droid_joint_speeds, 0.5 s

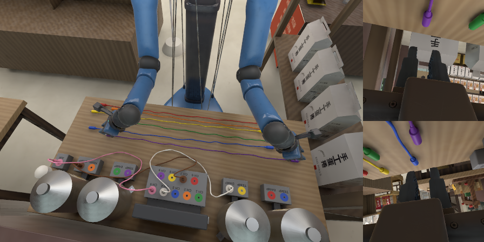R joints -3 19 90 -48 -105 -100, 545 -352 877, 0 -72 -70, 100 -3 3, 20. L joints 10 20 88 -46 -95 -109, 546 460 878, 0 72 -69, -100 -1 -1, 20. Torso joints 632. Base. Camera 818 39 1541, -47 -8 -88, -14 99 -2

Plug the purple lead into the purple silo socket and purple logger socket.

[-0.05, -0.04, -0.10, -0.04, 0.06, 0.08, 0.79, 0.03, -0.03, -0.11, -0.01, 0.13, 0.05, 0.79, 0.000, 0.000, 0.000, 0.000]
